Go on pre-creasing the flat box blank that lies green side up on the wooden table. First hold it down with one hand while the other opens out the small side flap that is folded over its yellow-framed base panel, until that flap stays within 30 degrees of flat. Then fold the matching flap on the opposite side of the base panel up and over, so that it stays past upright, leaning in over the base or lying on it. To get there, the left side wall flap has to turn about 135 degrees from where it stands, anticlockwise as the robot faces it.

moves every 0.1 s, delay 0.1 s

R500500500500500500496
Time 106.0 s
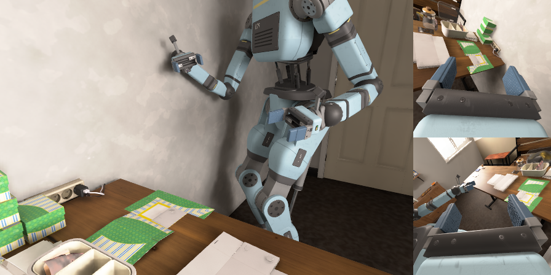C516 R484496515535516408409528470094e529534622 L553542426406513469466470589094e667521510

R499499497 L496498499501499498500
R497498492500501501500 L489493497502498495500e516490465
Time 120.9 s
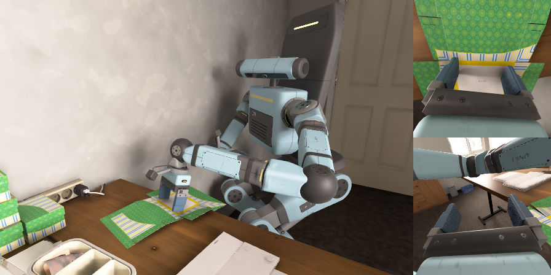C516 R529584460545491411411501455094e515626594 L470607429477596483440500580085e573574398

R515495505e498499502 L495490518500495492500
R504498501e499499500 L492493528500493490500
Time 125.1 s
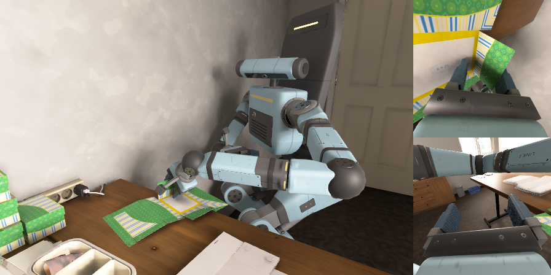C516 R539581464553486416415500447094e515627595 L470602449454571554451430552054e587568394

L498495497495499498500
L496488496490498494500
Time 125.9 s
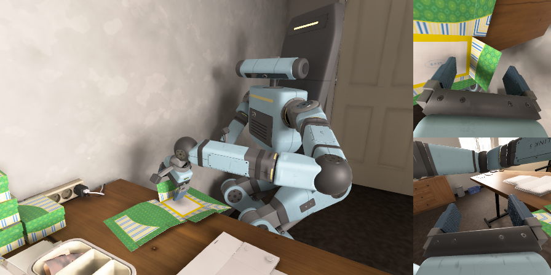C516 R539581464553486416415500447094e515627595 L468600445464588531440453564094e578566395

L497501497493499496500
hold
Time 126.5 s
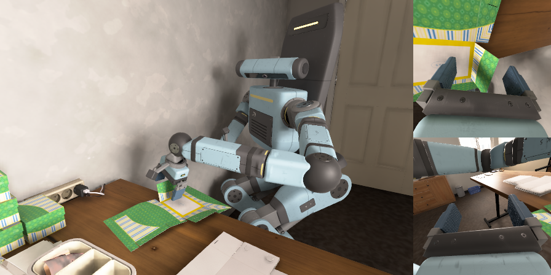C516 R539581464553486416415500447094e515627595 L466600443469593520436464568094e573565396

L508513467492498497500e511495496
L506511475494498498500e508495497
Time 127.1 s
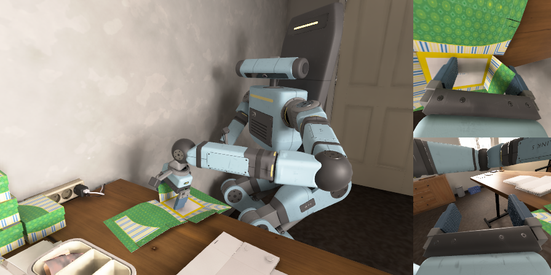C516 R539581464553486416415500447094e516627595 L470604433467593515435466568080e579564394

L506498494510499512487
L506501493508498511500
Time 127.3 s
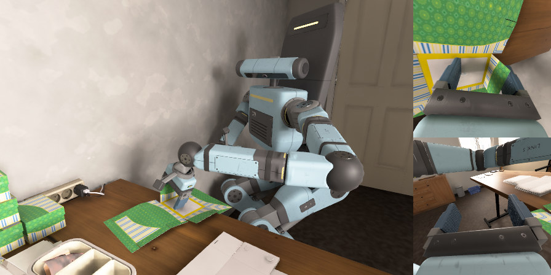C516 R539581464553486416415500447094e516627595 L471603432459588522438455564067e585563393

L506501494505498509484
L506505494499498504500
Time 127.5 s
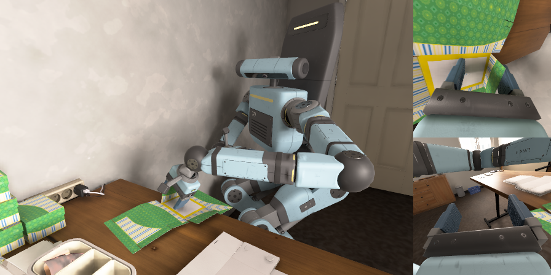C516 R539581464553486416415500447094e516627595 L472603430451584525441447561053e590563392

L505505495494498500487
L504506496492498497500
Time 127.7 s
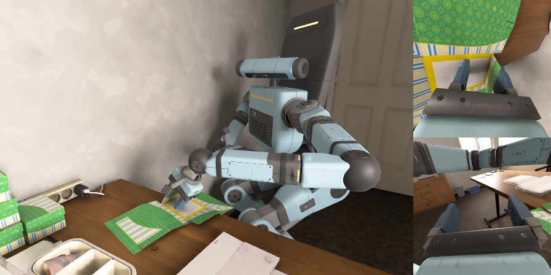C516 R539581464553486416415500447094e516627595 L474604429449583523441447561037e593562392

L503505497493498497500
L502504498496499498500
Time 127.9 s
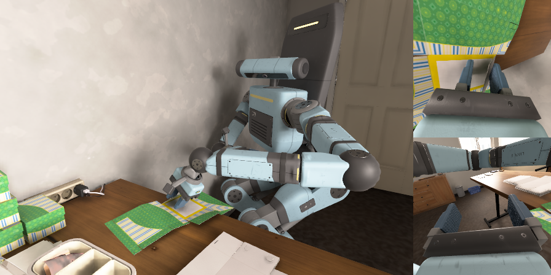C516 R539581464553486416415500447094e516627595 L474604428451585517439452563034e593562392

hold
hold
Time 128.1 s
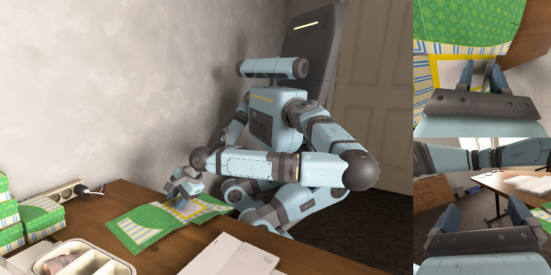C516 R539581464553486416415500447094e516627595 L475605428452586515438454564034e593562392

L491503492500497499500
L481502484500494499500
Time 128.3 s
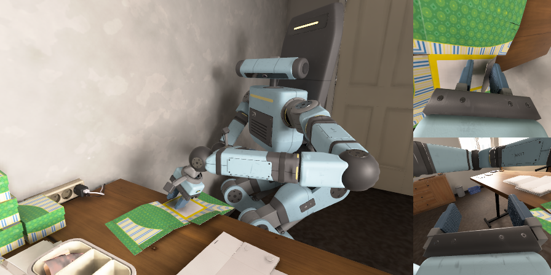C516 R539581464553486416415500447094e516627595 L474605428452586515438454563035e593562392

L473502478500492500500
L470502475500490501500
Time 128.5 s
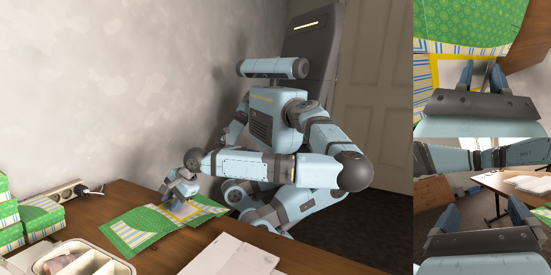C516 R539581464553486416415500447094e516627595 L469605423452587512434455560035e590563392

L471502475500490500500
L474502478500491500500
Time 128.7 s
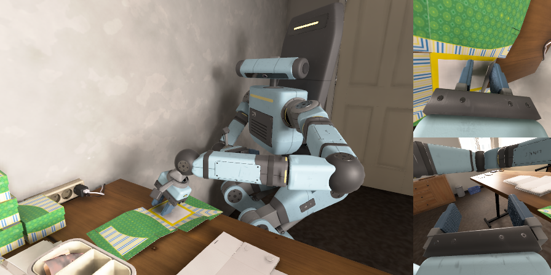C516 R539581464553486416415500447094e516627595 L463605418451587509429455554035e585564393

L484502487499494501500
hold
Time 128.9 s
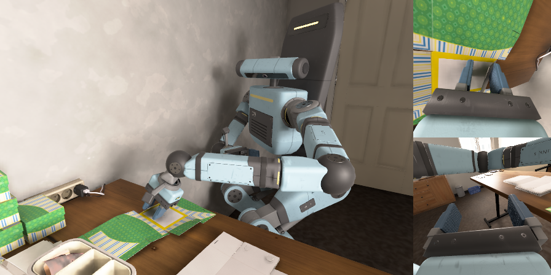C516 R539581464553486416415500447094e516627595 L458605413451587505426455550035e580566394

hold
hold
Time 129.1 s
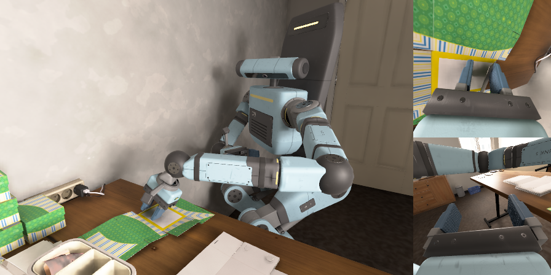C516 R539581464553486416415500447094e516627595 L458605413450587505426455549035e580566395

L499491500
L500480500499500500515e499492499
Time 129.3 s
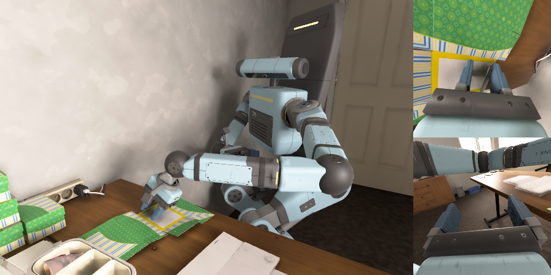C516 R539581464553486416415500447094e516627595 L458604413451587504426455549035e580566395

L504474505496500498500e497489499
L509474510492499496540e497488499
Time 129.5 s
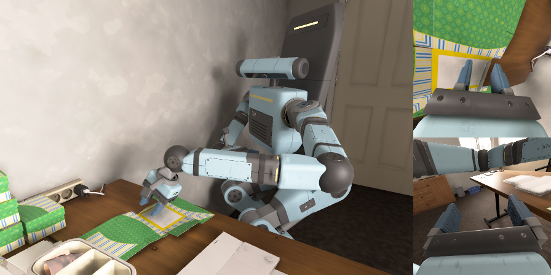C516 R539581464553486416415500447094e516627595 L458599413451587503425456550049e579564394

L512473515488498494530
L516471519486497492523
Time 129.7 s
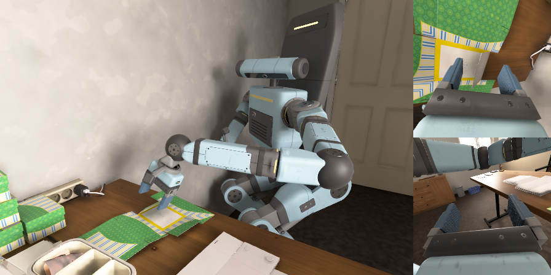C516 R539581464553486416415500447094e516627595 L460593416454589496423463552080e579562394

L519472523486497491500
L520476525486498492500
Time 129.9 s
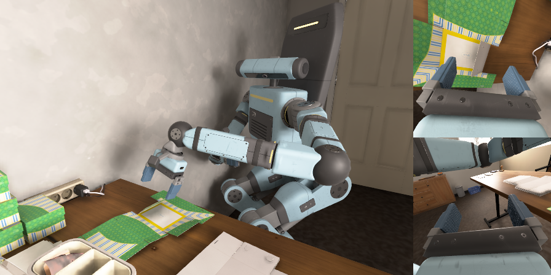C516 R539581464553486416415500447094e516627595 L464587421460591485420474554094e577559394

L518482523488498493500
L514488519491498494500
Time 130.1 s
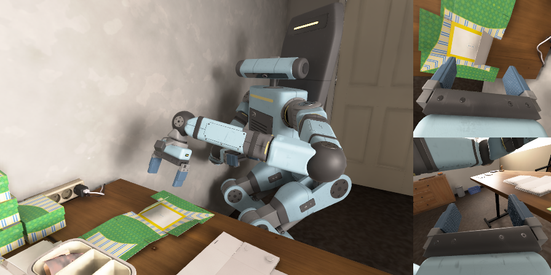C516 R539581464553486416415500447094e516627595 L468582426466591475418484555094e574557395

L508494510495499496500
hold
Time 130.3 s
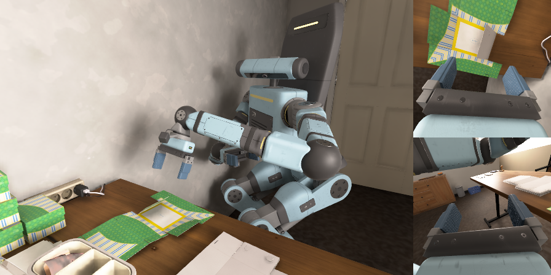C516 R539581464553486416415500447094e516627595 L471579430470590470417490554094e572556396

hold
L500500501500500500500
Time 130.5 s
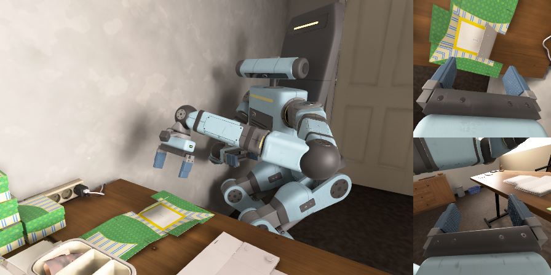C516 R539581464553486416415500447094e516627595 L471579430470590469416491554094e571556396

L500500501
hold
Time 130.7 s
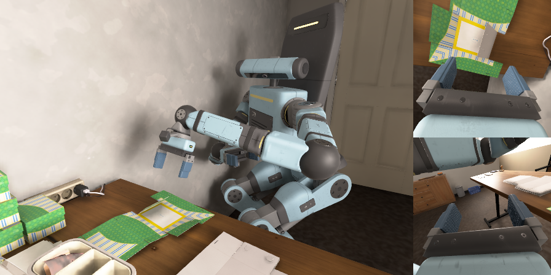C516 R539581464553486416415500447094e516627595 L471579430470590469416491554094e571556396

hold
hold
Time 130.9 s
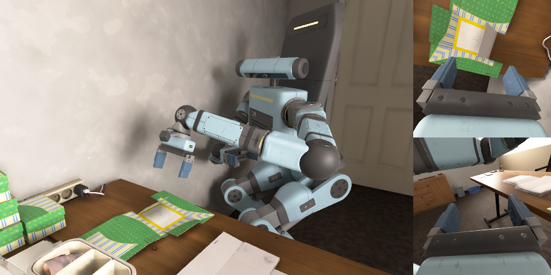C516 R539581464553486416415500447094e516627595 L471579430470590469416491554094e571556396

hold
hold
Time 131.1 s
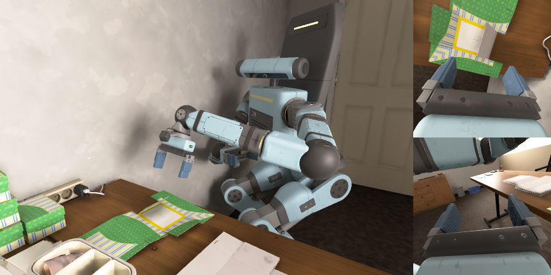C516 R539581464553486416415500447094e516627595 L471579430470590469416491554094e571556396

hold
hold
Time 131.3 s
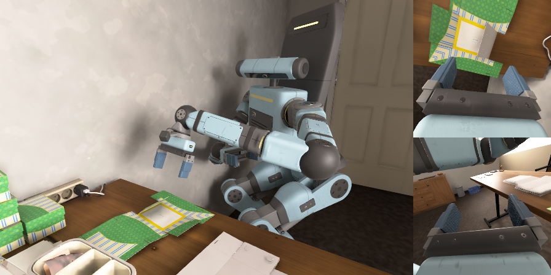C516 R539581464553486416415500447094e516627595 L471579430470590469416491554094e571556396

hold
hold
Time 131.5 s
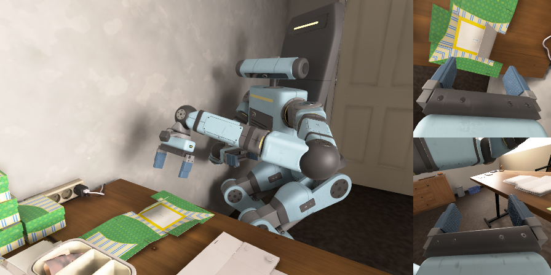C516 R539581464553486416415500447094e516627595 L471579430470590469416491554094e571556396

done
